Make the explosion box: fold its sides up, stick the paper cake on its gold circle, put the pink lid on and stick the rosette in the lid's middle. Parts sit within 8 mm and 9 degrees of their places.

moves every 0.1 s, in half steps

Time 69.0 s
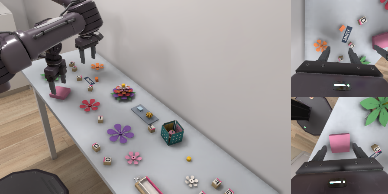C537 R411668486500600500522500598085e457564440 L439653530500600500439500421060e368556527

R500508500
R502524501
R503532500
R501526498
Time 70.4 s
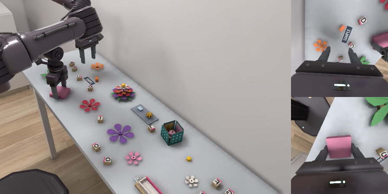C537 R411676486500600500522500598071e456569442 L439653530500600500439500421060e369556527

R502470497
R506436495
R513410492500502500500e513444475
R524406483500504500500e520438462
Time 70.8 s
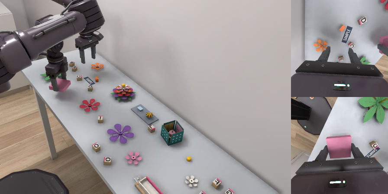C537 R413661485500600500523500597071e459561438 L439653530500600500439500421060e369556527

R554428470500510500500e539456442
R581460455500516500500e554480425
R596484448500520500500e555492416
R597496447503520500500e549498414
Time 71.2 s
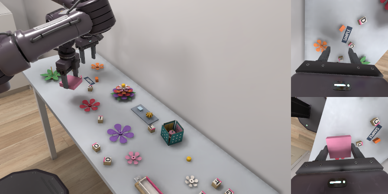C537 R431654476500600501535499594071e469555423 L439653530500600500439500421060e369556527

R597500447503520500500e543500413
R597498447501520498500
R596498445500520500500
R597500447500520500500
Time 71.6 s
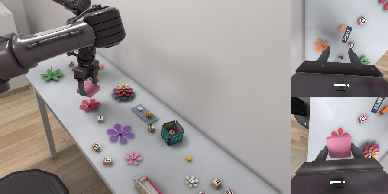C537 R453654465500600502548498587071e477555402 L439653529500600500439500421060e369556527

R598500449501522498500
R596498448501522498500e508504427
R596498448501520498500e504504429
R596498448503520500500e500508438
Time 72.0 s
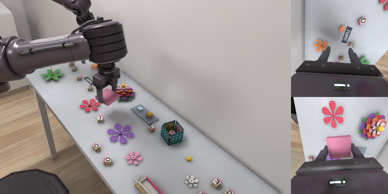C537 R475654453501600503562497579071e479557384 L439653529500600500439500421060e369556527

R596498448503520500500
R595498450501520498500
R595498450500520500500
R596498448500522500500
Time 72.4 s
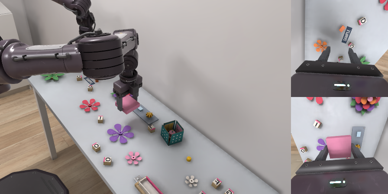C537 R497654442501600505573496568071e479559372 L439653529500600500439500421060e369556527

R596498448501522498500e497504480
R596498448501520498500
R595496450503520500500
R595498450503520500500
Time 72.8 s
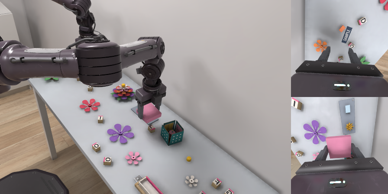C537 R518654431501600506583496555071e478561367 L439653529500600500439500421060e368556527

R595500450501520498500e508520516
R592502450500520500500e510520527
R572504461500516500500e508508533
R550504474501512498500
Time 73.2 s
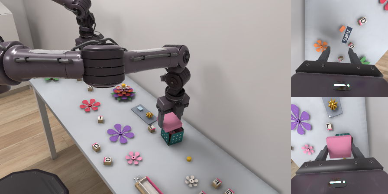C537 R535655422501600506589496545071e479564370 L439653529500600500439500421060e368556527

R525500486
hold
hold
R497498500
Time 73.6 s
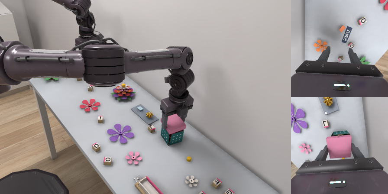C537 R539655420502600507590495543071e480564371 L439653529500600500439500421060e368556527

hold
R497500500
R497510500510500497500
R498518499516500494500e495526462
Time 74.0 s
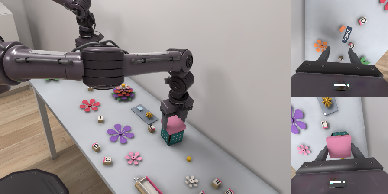C537 R539657420504599511590492542071e480565370 L439653530500600500439500421060e368556527

R498516496513500495500e497526473
R498510499
R499504504
R502500511
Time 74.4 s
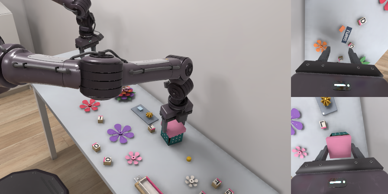C537 R540659420505599515590489542071e479568366 L439653529500600500439500421060e368556527

R502496511
R503498507497502500500
R500502503492500501500 L497498498
R497504500487500505500
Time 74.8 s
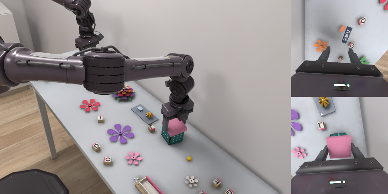C537 R541660422504599511590492542071e480568370 L439653529500600500439500421060e368556527

R497506500483500507500
R496508502484500506500
R494510501488500503500
R494508498
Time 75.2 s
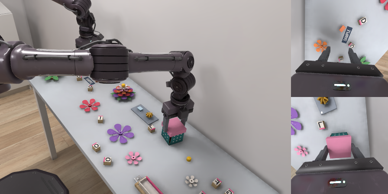C537 R541662422500600501591500542071e482569381 L439653529500600500439500421060e368556527

R497508498497500500500
R497508498
R496506499
R496504499
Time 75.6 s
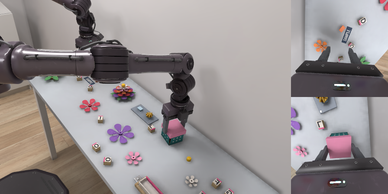C537 R541664422500600500591500542072e482570382 L439653529500600500439500421060e368556527

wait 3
R496502499500500500508
R496500499
hold
hold
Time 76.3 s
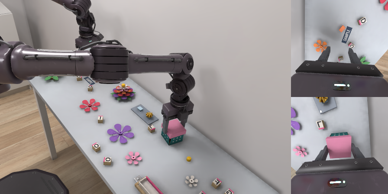C537 R541664422500600500591500542073e482570382 L439653529500600500439500421060e369556527

hold
R496498499
hold
hold
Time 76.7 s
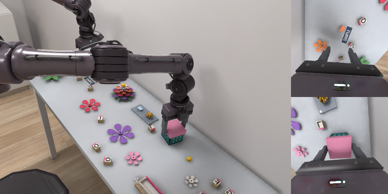C537 R541664422500600500590500543080e482570382 L439653529500600500439500421060e368556527

hold
hold
R493496500
hold
hold
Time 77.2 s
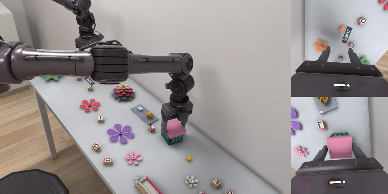C537 R540664422500600500591500542080e482570381 L439653529500600500439500421060e368556527

hold
R497470500
R492446504500500500470
R478440521500494500500
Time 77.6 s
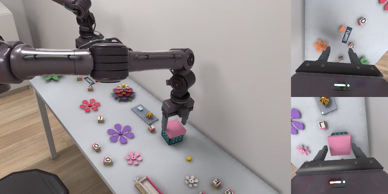C537 R541660422500600500591500542080e481567380 L439653529500600500439500421060e368556527

R461448541500488500500
R448470559500484500500
R440494570500482500500
R438506573500482500500e500494537
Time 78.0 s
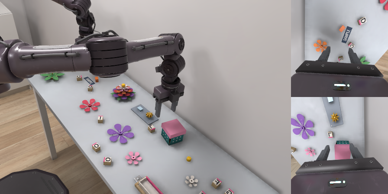C537 R530652434500600500585500552058e481564381 L439653529500600500439500421060e368556527

R439510572500482500500
R446526562500484500500
R454544551500488500500
R470552528
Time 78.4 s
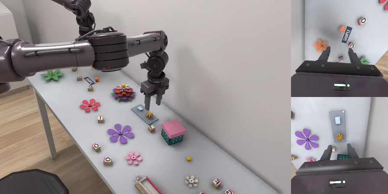C537 R520657447500600500579500561050e481565389 L439653529500600500439500421060e368556527

R485544514502498501500
R495524504
R497506500
hold
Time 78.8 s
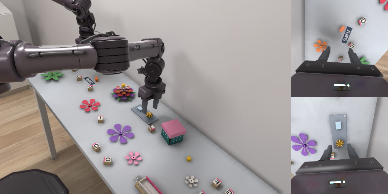C537 R518665450499600500578500563050e481568390 L439653529500600500439500421060e368556527

hold
R497514500
R499528502
R499528502498498499500
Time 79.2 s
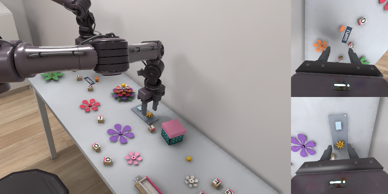C537 R518668450499600500578500563050e482570391 L439653529500600500439500421060e368556527

R499518502
R498510499
R497508498500500500482
hold
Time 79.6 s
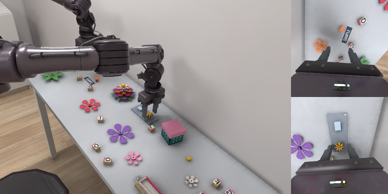C537 R518672450500600499577501563050e482571393 L439653529500600500439500421060e368556527

R496502499
hold
hold
hold
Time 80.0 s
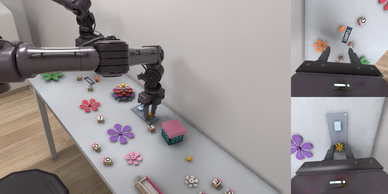C537 R518672450500600499577501563033e482572393 L439653529500600500439500421060e368556527

hold
hold
hold
R500468497
R503436492501502498500
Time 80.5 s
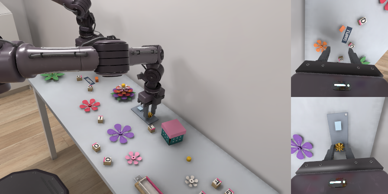C537 R518672450500600499577501563033e482571392 L439653529500600500439500421060e368556527

R512416479501504498500
R525416461500508500500e496460482
R545438441499514502500
R558468426499518502500
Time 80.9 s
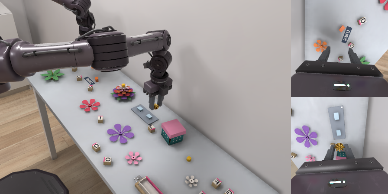C537 R524654442500600500581500558033e481563385 L439653529500600500439500421060e368556527

R563488415499522502500
R564494418500522500500
R551500433498518499500
R532504452498512499500
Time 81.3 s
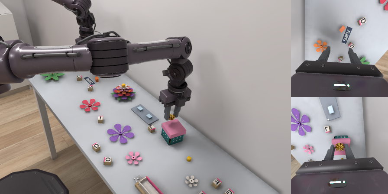C537 R537652427499600500589501546033e481564381 L439653529500600500439500421060e368556527

R515502476498506499500
hold
hold
hold
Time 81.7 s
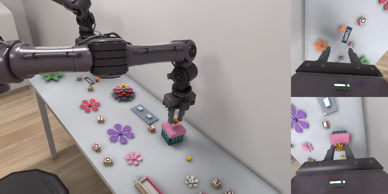C537 R541653422499600499590501543033e481565382 L439653529500600500439500421060e368556527

R496512499
R497526498
R497526498500502500500
R496518499
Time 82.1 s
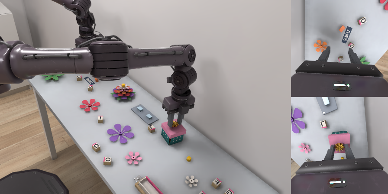C537 R541658422499600499591501542033e481567382 L439653529500600500439500421060e368556527

R494510501
R496506499
R496504499
hold
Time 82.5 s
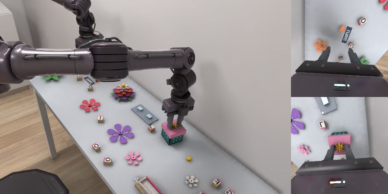C537 R541660422499600499591501542033e482568382 L439653529500600500439500421060e368556527

hold
R496500499500500500511
R496498499
hold
hold
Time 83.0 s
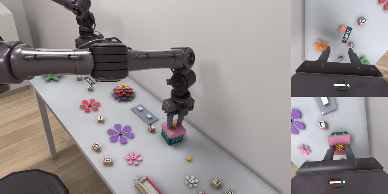C537 R541660422499600499591501542043e482568382 L439653529500600500439500421060e369556527

hold
hold
hold
hold
R498472499
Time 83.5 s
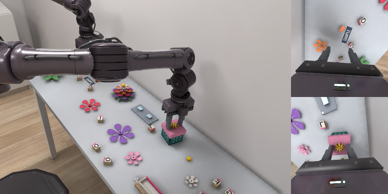C537 R541659422499600499591501542044e482568382 L439653529500600500439500421060e368556527

R495446497500500500526
R481430489e492464480
R464426474
R449432461
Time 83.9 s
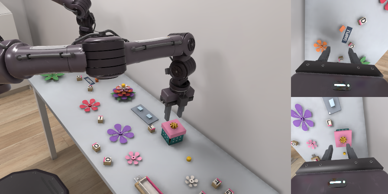C537 R536644419500600499591501542049e480561375 L439653529500600500439500421060e368556527

R444444455
R452460461e481480447
R464472474e485478470
R479484488e493486490
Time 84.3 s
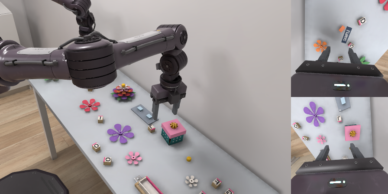C537 R527637411500600500591500542070e475557361 L439653529500600500439500421060e368556527

hold
hold
hold
R496498499
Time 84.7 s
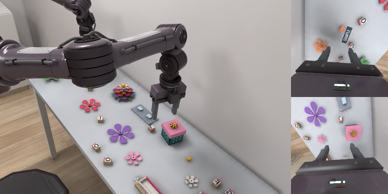C537 R527637411499600499591501542070e475557360 L439653529500600500439500421060e369556527

hold
hold
hold
hold
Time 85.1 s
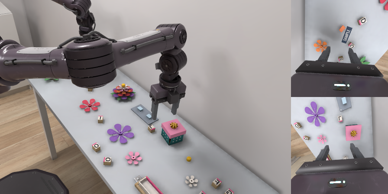C537 R527637411499600499591501542070e475557361 L439653529500600500439500421060e368556527

hold
hold
hold
hold
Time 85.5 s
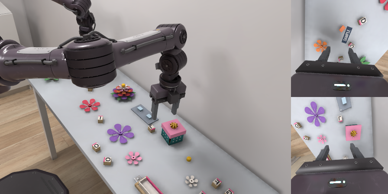C537 R527637411499600499591501542070e475557361 L439653529500600500439500421060e368556527

done
